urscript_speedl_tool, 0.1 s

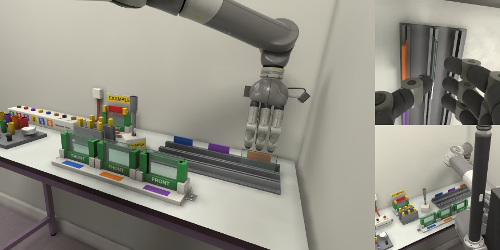R 223 215 582, -4 99 -12, -32 -12 -94, 13, tips 0 -19 176, 30 17 178, 0 17 178, -30 17 178. Camera 328, 2 30 95, 100 -7 0

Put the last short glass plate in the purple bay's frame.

speedl(in_tool([0.003, -0.004, 0.004, 0.00, 0.00, 0.08]), a=5)
rq_move(234)
set_thumb([0.000, 0.000, 0.000])
set_index([0.000, 0.000, 0.000])
set_middle([0.000, 0.000, 0.000])
set_ring([0.000, 0.000, 0.000])
